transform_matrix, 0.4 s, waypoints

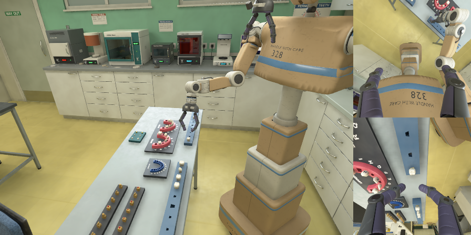R 513 -236 97, 27 25 -93, -65 76 1, 28, tips 0 -22 145, 0 22 146. L 281 -43 576, 0 0 -100, 0 -100 0, 126, tips 0 75 146, 0 -74 147. Base. Camera 1030 582 679, -42 -78 -46, -87 49 -3
right matrix: -0.707 -0.652 0.275 0.513 -0.601 0.758 0.253 -0.236 -0.373 0.013 -0.928 0.097; gripper: 0.028; thumb: 0.000 -0.022 0.145; index: 0.000 0.022 0.146
left matrix: 1.000 0.000 -0.003 0.281 0.000 -1.000 0.002 -0.043 -0.003 -0.002 -1.000 0.576; gripper: 0.126; thumb: 0.000 0.075 0.146; index: 0.000 -0.074 0.147
base: 0.000 0.000 0.000

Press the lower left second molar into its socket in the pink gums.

right matrix: -0.707 -0.653 0.273 0.512 -0.601 0.757 0.254 -0.236 -0.372 0.016 -0.928 0.098
left matrix: 1.000 0.000 -0.002 0.279 0.000 -1.000 0.002 -0.044 -0.002 -0.002 -1.000 0.576
base: 0.004 0.002 0.004
